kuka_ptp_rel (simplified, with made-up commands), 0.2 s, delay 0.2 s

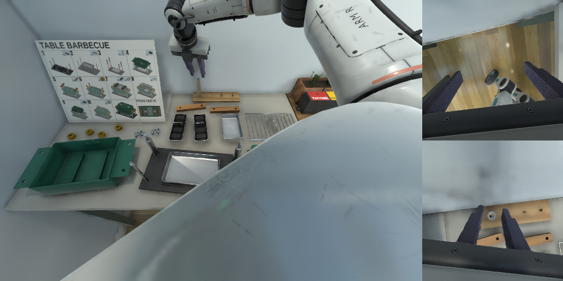R joints 108 30 -125 64 -90 71 85, 655 -355 932, 27 -33 -91, -77 -63 0, 38. L joints 137 -12 111 116 49 66 -36, 300 471 1014, 0 0 -100, 77 -64 0, 128. Torso joints 336. Base. Head -36 55. Camera 128 -42 1294, 46 -34 -82, -59 -81 0

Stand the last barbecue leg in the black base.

R: PTP_REL {A1 -1.99, A2 -0.58, A3 0.01, A4 -0.97, A5 -0.74, A6 -1.05, A7 0.77}
L: PTP_REL {A1 -0.03, A2 0.05, A3 0.02, A4 -0.03, A5 0.01, A6 -0.01, A7 0.00}
